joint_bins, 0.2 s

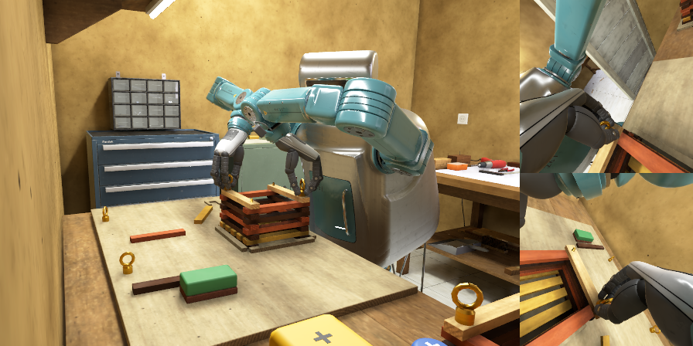R joints 138 21 -101 114 81 -64 71, 506 16 142, 1 0 -100, 88 47 1, 11, tips 15 32 124, 21 57 125, 3 60 126. L joints 131 29 -96 110 142 -109 -122, 373 151 140, 0 0 -100, 89 -45 0, 8, tips 18 -35 124, 21 -56 124, 3 -60 126. Torso joints 133. Base. Camera 877 891 338, -46 -87 -18, -89 46 1

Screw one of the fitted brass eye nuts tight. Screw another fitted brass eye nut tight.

117 140 134 126 139 146 74 34 128 126 127 128 130 128 128 130 128 128 138 124 125 135 142 153 27 128 129 128 128 126 128 128 126 128 129 128 128 128
